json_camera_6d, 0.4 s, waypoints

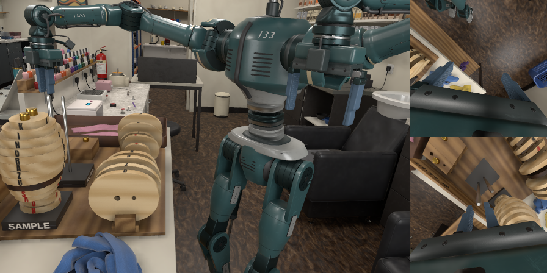R -489 -147 920, -7 94 32, 89 20 -40, 25. L 215 -50 572, -6 94 34, 66 29 -69, 110. Base. Camera 1324, 6 -94 -34
{"right": {"position": [-0.489, -0.147, 0.920], "rotation": [0.443, -0.259, 0.858, 0.894, 0.204, -0.399], "gripper": 0.025}, "left": {"position": [0.215, -0.050, 0.572], "rotation": [0.751, -0.180, 0.635, 0.658, 0.291, -0.695], "gripper": 0.110}, "base": [0.000, 0.000, 0.000]}

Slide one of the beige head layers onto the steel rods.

{"right": {"position": [-0.535, -0.156, 0.850], "rotation": [0.350, 0.113, 0.930, 0.882, 0.295, -0.368], "gripper": 0.025}, "left": {"position": [0.215, -0.050, 0.572], "rotation": [0.751, -0.180, 0.635, 0.658, 0.291, -0.695], "gripper": 0.110}, "base": [0.000, 0.000, 0.000]}
